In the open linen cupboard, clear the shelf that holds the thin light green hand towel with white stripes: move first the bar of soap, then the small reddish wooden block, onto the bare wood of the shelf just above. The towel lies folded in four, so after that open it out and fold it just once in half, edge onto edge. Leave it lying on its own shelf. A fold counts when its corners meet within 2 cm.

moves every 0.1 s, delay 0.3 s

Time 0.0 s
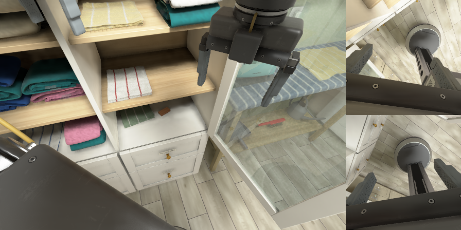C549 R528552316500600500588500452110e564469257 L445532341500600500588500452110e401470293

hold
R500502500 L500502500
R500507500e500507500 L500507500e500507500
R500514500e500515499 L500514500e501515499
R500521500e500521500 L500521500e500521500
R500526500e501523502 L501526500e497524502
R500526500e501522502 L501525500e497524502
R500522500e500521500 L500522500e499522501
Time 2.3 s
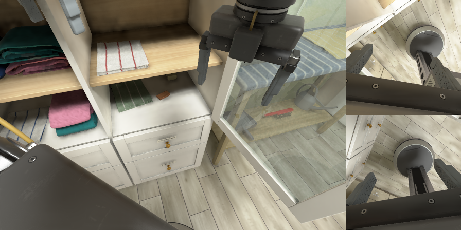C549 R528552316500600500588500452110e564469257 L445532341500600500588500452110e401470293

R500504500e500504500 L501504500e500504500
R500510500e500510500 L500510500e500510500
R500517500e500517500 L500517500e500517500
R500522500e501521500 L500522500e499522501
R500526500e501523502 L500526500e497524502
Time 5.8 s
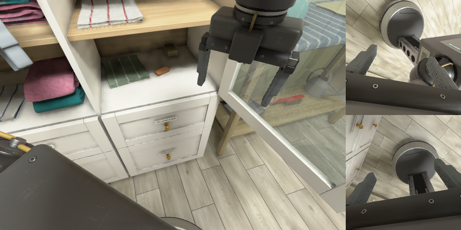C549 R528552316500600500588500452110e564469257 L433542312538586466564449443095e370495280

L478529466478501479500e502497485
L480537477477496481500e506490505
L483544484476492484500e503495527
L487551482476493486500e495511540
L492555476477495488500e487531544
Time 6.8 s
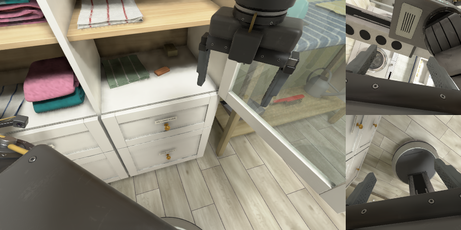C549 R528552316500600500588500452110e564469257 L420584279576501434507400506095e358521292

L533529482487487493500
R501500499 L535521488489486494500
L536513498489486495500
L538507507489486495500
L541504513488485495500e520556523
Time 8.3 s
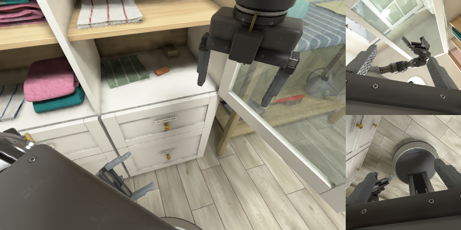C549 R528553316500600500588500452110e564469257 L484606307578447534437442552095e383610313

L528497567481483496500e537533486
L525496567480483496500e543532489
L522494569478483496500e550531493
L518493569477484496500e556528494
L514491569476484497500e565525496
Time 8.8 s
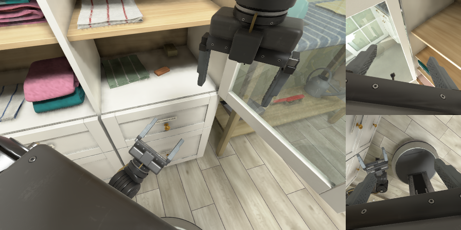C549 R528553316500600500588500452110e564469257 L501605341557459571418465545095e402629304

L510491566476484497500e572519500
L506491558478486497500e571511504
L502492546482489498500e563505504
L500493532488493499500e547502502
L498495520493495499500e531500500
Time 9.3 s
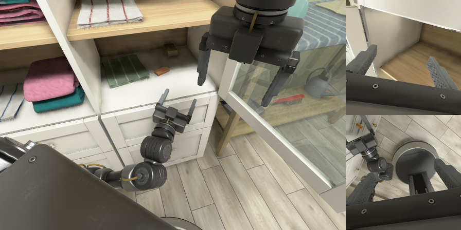C549 R528552316500600500588500452110e564469257 L508602375532491594406488531095e436640303

L497497511497497499500e515499500
hold
hold
L499499500500500500500
hold
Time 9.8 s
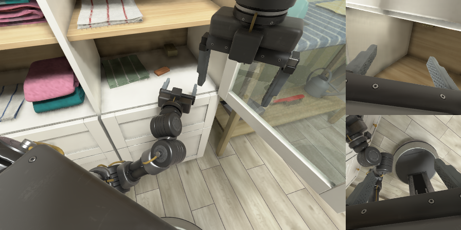C549 R528552316500600500588500452110e564469257 L509600384525503597403493525095e450641303

L500500501500500500495
L500500506499499500500
L499499513498499501500
L498498525496498501500
L498497536495497501500
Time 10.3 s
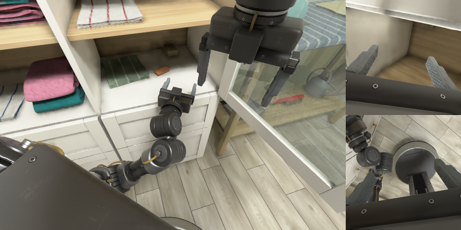C549 R528552316500600500588500452110e564469257 L509600385524504597403493524090e450640304

L497496544493496501500
L497496548492496502500e508480537
L497496551492496502500e507477538
L496498551492495501500
L495501550493493500500e522484518
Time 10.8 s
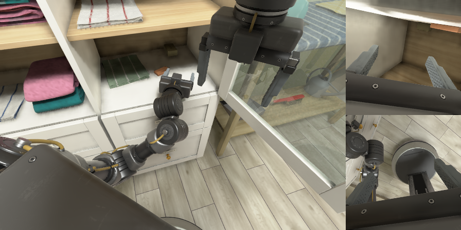C549 R528552316500600500588500452110e564469257 L507598404518514597402493520090e455633318

L495504547494493500500e536489505
L495509545494492499500e545488500
L494512544495491498500e546483502
L494512545496490498500e547476506
L494512544496490499500e543470511
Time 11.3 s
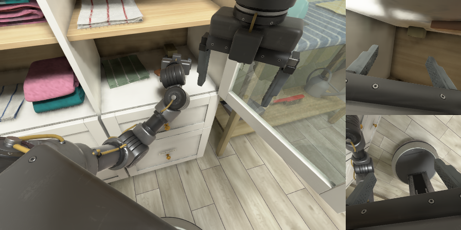C549 R528552316500600500588500452110e564469257 L505600431506527596400495508090e468625327

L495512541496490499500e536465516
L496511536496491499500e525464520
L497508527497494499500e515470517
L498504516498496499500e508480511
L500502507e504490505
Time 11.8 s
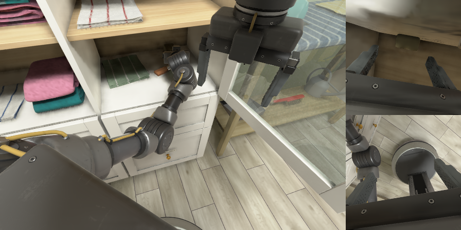C549 R528552316500600500588500452110e564469257 L502606454490534593400498490090e488608334

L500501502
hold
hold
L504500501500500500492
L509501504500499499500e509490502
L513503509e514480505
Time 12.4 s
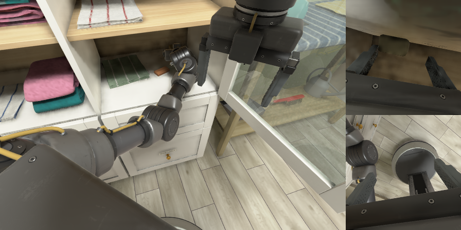C549 R528553316500600500588500452110e564469257 L501607458487536592401498487090e490603337

L513505514500498499500e513472510
L508507518e507469515
L501508519499498499500e500468519
L497507516e495472518
L498504512500499500500e494476514
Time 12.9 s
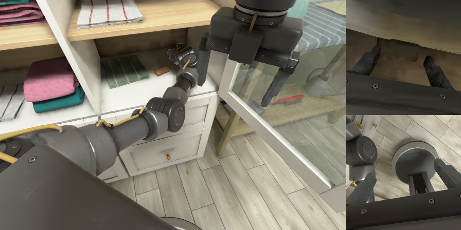C549 R528553316500600500588500452110e564469257 L506610464485536592401500485082e495592342

L499502506e496486508
Le498495502
hold
hold
L500500500500500500460
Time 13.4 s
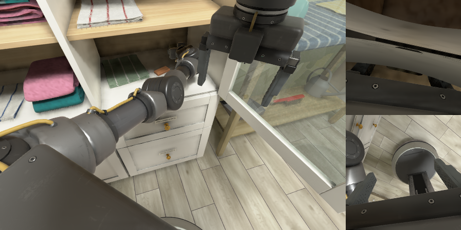C549 R528552316500600500588500452110e564469257 L506612469484536592401500483082e493582348

L500500500500500500460
L500500500500500500460
hold
hold
L500500499500500500460
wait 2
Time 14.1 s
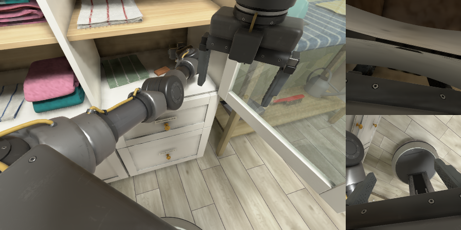C549 R528552316500600500588500452110e564469257 L506612469484537592401500483064e493582348

hold
hold
L500500498500502500500
L501499493500505500500
L502498487500509500500
L502498483500511500500
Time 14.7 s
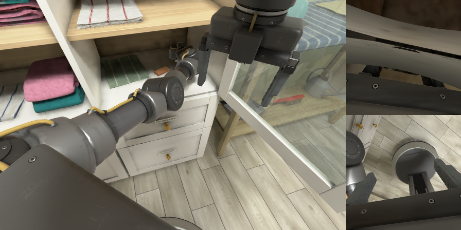C549 R528552316500600500588500452110e564469257 L506612469485537592401500484060e493584347

L501497485501509500500
L501498490501506500514
L500498495
L500499499500501500500
hold
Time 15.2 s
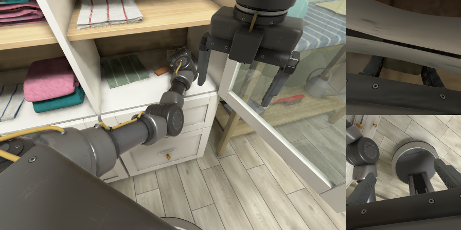C549 R528552316500600500588500452110e564469257 L506611462499537593400500499060e493601337

hold
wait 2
L500501502499499500500
L500501504498497500500
L500501508496494500500
L500502510495491500500
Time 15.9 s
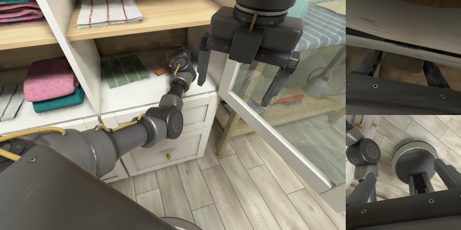C549 R528552316500600500588500452110e564469257 L506611462500537593400500500074e493601337

L501501509496492499500
L501501505497495500500
L500501502498498500500
hold
hold
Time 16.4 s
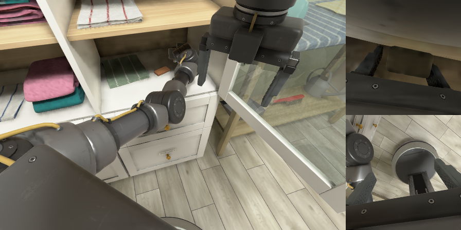C549 R528552316500600500588500452110e564469257 L507612466490543590401500488074e495587344

hold
L500500499500500500464
hold
hold
hold
hold
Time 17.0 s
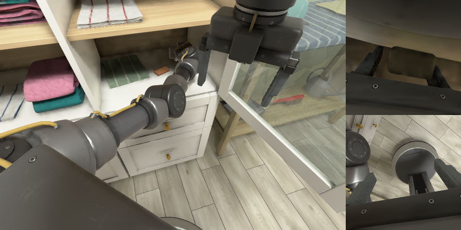C549 R528552316500600500588500452110e564469257 L507612466489544589401500487065e495587345

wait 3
L500495496
L501489490
L503482477502503500500
L505478465504506500500
L507482455506509499500
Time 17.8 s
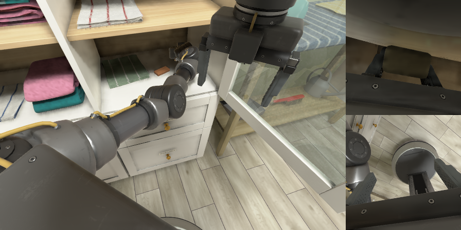C549 R528552316500600500588500452110e564469257 L507611465489544589401500488055e496589343

L507485450507512499500e498550456
L507487446508514499500e486553457
L508487446508514499500e478548463
L511488447507514499500e474542467
L513489449506513498500e475534470
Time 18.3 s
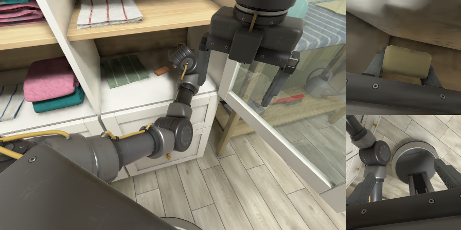C549 R528553316500600500588500452110e564469257 L509602443504536593400502503055e497613322

L514489449505513498500e475529473
L516489450505512498500e477525476
L516490451504512498500e475521480
L517490451504512498500e475518482
L517490450504512499500e480516479
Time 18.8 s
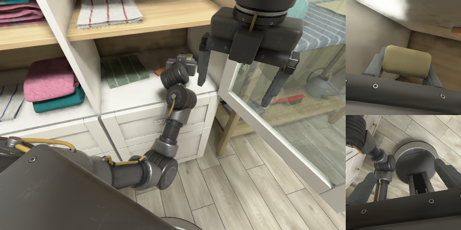C549 R528553316500600500588500452110e564469257 L516596415527525593404503527055e485630306

L517490450504512499500e485513478
L516490452504512498500e482512483
L515491456503511498500e479510489
L512493467502508499500e485507493
L508496479501505499500e491503495
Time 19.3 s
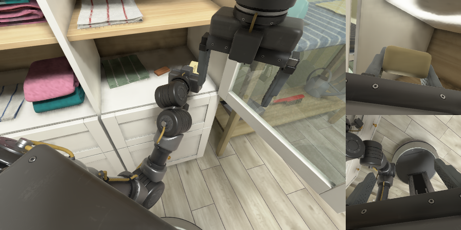C549 R528552316500600500588500452110e564469257 L524591389547517587412503547055e475638295

L504498490501503500500e495502498
L502499497e498501500
Le499501501
hold
hold
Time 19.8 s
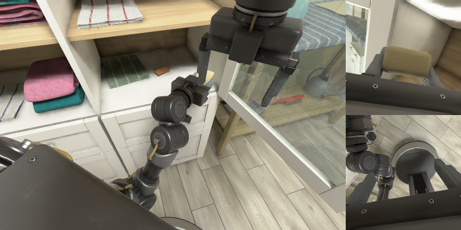C549 R528553316500600500588500452110e564469257 L528588376556514582417503556055e471640292

R500497500 L500497500e500497500
R500491500e500491500 L500491500e500492500
R500485500e500485500 L500485499e500485500
R500481499e500481500 L500480499e501481499
R500476499e499478499 L500475500e506477498
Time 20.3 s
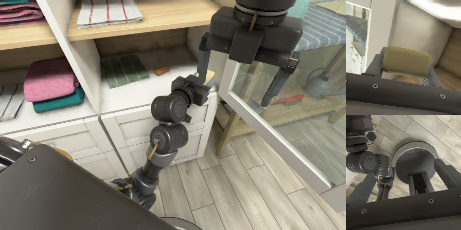C549 R528552316500600500588500452110e564468257 L528588376556514582417503556055e471639293

R500473500e499477497 L500473500e510476498
R500475500e499478498 L500475500e506477499
R500479500e500479500 L500479500e501479499
R500480500e500479501 L500479500e499479500
R500479500e500479500 L500478500e500479500
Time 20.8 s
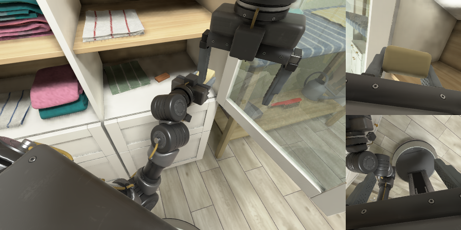C549 R528551316500600500588500452110e563468256 L528586376556514582417503556055e474638292

R500478499e500479500 L500477500e501479500
R500478500e500479500 L500478499e501479499
R500478500e500478500 L500478499e500479499
R500479500e500479500 L500479500e499479500
R500480500e500479500 L500480500e498480500
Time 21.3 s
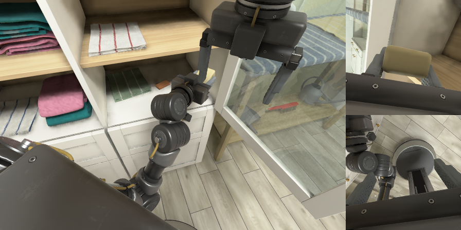C549 R528551316500600500588500452110e563467256 L528586377556514582417503556055e475638292

R500480500e500479500 L500479500e499480500
R500480500e500479501 L500479500e499480500
R500479500e500479500 L500478500e500479500
R500479500e500479500 L500479500e499479500
R500481499e501479501 L500481500e494481501
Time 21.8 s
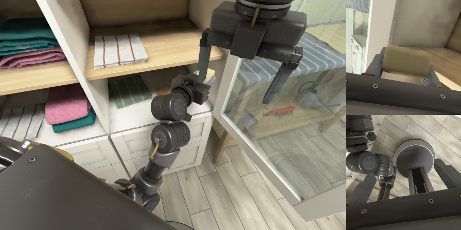C549 R528551316500600500588500452110e563468256 L528586376556514582417503556055e474638292

R500487499e502483503 L500487499e487484501
R500493500 L500494499e490492501
hold
hold
R500499500
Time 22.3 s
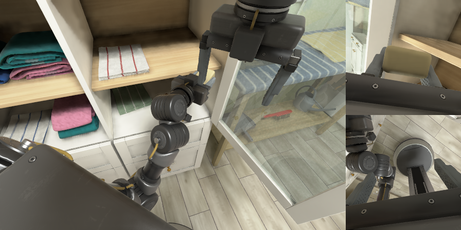C549 R528553316500600500588500452110e564469257 L528588376556514582417503556055e471640293

hold
hold
L499496501
L499491502500500499500
L499484508499501499500
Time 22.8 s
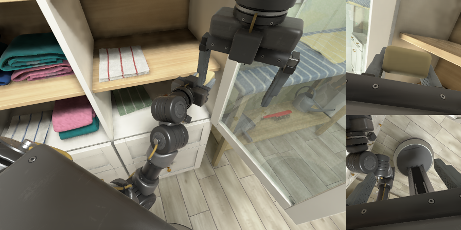C549 R528553316500600500588500452110e564469257 L528588376556514582417503556055e471640293

L497478517497500501500
L493482531495499503500e523479534
L492492541493497506500e517478539
L489499549491496507500e510476543
L489502550490496507500e508475541
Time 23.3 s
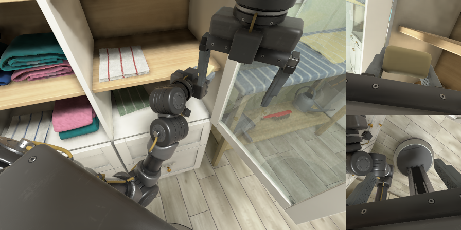C549 R528553316500600500588500452110e564469257 L528581381556516581418505557055e479635302

L489503548491496507500
L489502546492496507500
L492504539493496506500
L495507530495497505500
L499510521
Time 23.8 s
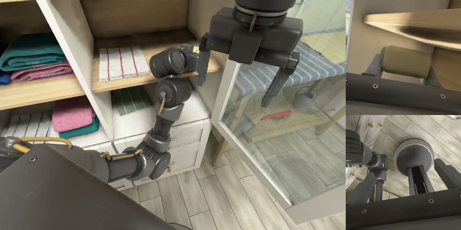C549 R528553316500600500588500452110e564469257 L522581406548536580414502550055e483622323

L503512514
L505511509500500501500
L504510507
L501507505
L501504501
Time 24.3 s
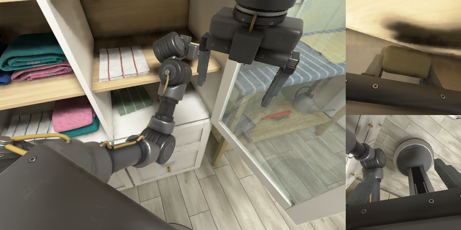C549 R528553316500600500588500452110e564469257 L521586420543543579412501548055e489617324

hold
hold
L500500500500500500520
hold
hold
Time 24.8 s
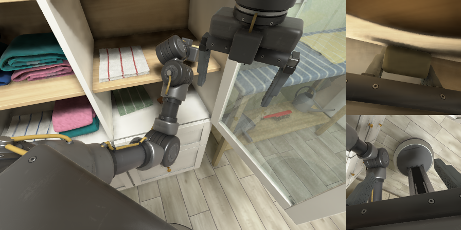C549 R528553316500600500588500452110e564469257 L522589421543544579412500548055e491617323

hold
hold
hold
L498495496
L495489491
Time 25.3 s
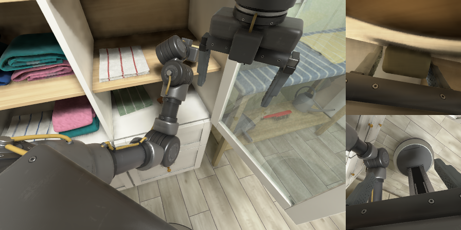C549 R528553316500600500588500452110e564469257 L522589421543544579412500548075e491617323

L491480481500500499500
L491476471500501499500
L499484460500505498500
L508494453500508498500
L514499450500509497500e490515487
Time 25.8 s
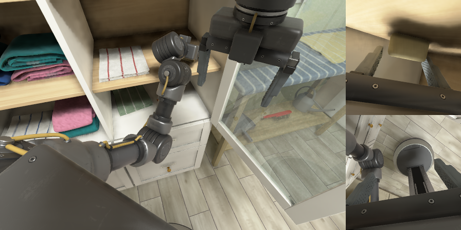C549 R528553316500600500588500452110e564469257 L519581414543543579412501548075e479618330

L516500449500509497500e493515484
L515501450500509497500e495514483
L512501455501509497500e496512485
L510501466500507497500e498509488
L507500479500504498500e500506492
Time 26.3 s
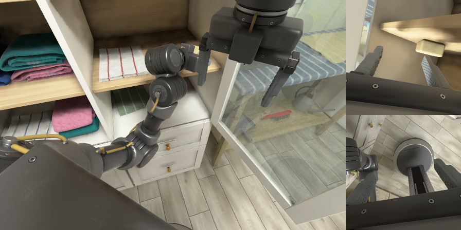C549 R528553316500600500588500452110e564469257 L525580388557540572420504560075e471625325

L504500490
L501500496500501500500
hold
hold
L502505498502500500520
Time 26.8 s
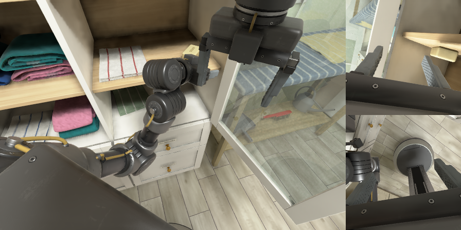C549 R528553316500600500588500452110e564469257 L528580378562538568425506566075e470628322

L503512496505499499500
L503520493509498498500
L504524491512498498500e464518482
L504530489513498498500e442511498
L504537488515497498500e444513485
